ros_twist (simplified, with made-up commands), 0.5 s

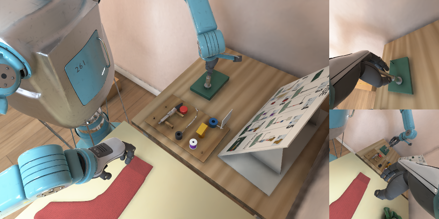R 387 -300 976, 0 0 -100, 38 93 0, 41, tips 15 19 124, 24 74 126, 6 75 125. L 528 182 900, -1 0 -100, 20 -98 0, 17, tips 15 -31 124, 24 -63 125, 7 -63 125. Base. Camera 607 -470 1507, -24 56 -79, 95 31 -7

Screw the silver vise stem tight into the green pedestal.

right_twist: {linear: {x: 0.000, y: 0.000, z: 0.000}, angular: {x: 0.00, y: 0.00, z: 0.00}}
right_gripper: {position: 0.041}
right_thumb: {thumb_x: 0.000, thumb_y: 0.000, thumb_z: 0.000}
right_index: {index_x: 0.000, index_y: 0.000, index_z: 0.000}
right_middle: {middle_x: 0.000, middle_y: 0.000, middle_z: 0.000}
left_twist: {linear: {x: 0.000, y: 0.001, z: -0.001}, angular: {x: 0.00, y: 0.00, z: 0.00}}
left_gripper: {position: 0.007}
left_thumb: {thumb_x: 0.000, thumb_y: -0.005, thumb_z: 0.000}
left_index: {index_x: 0.002, index_y: 0.013, index_z: 0.002}
left_middle: {middle_x: 0.000, middle_y: 0.016, middle_z: 0.001}
cmd_vel: {linear: {x: 0.000, y: 0.000}, angular: {z: 0.000}}
